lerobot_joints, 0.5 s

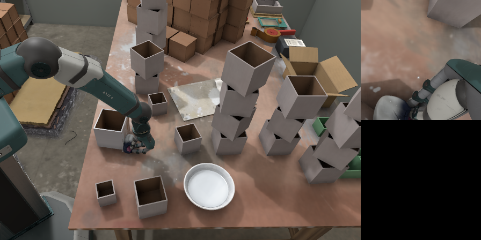R joints -70 65 79 36 31, 213 520 806, -46 -38 -80, 62 51 -60, 0, tips 11 35 124, 23 45 124, 5 49 126. Torso joints 711. Base. Camera 775 180 1709, -46 48 -74, 65 75 8
{"j1.pos": -70.4, "j2.pos": 64.9, "j3.pos": 78.9, "j4.pos": 36.3, "j5.pos": 30.9, "grip.pos": 0, "thumb_x.pos": 11.4, "thumb_y.pos": 35.3, "thumb_z.pos": 124.3, "index_x.pos": 23.3, "index_y.pos": 45.4, "index_z.pos": 124.1, "middle_x.pos": 4.6, "middle_y.pos": 49.2, "middle_z.pos": 126.4, "t1.pos": 711.5, "forward.pos": 0.0, "left.pos": 0.0, "turn_left.pos": 0.0}

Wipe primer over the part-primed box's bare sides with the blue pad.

{"j1.pos": -71.0, "j2.pos": 65.5, "j3.pos": 78.0, "j4.pos": 36.5, "j5.pos": 31.5, "grip.pos": 0, "thumb_x.pos": 16.6, "thumb_y.pos": 53.1, "thumb_z.pos": 118.4, "index_x.pos": 19.7, "index_y.pos": 37.5, "index_z.pos": 120.8, "middle_x.pos": 4.3, "middle_y.pos": 41.9, "middle_z.pos": 122.3, "t1.pos": 711.3, "forward.pos": 0.2, "left.pos": 0.0, "turn_left.pos": 0.0}
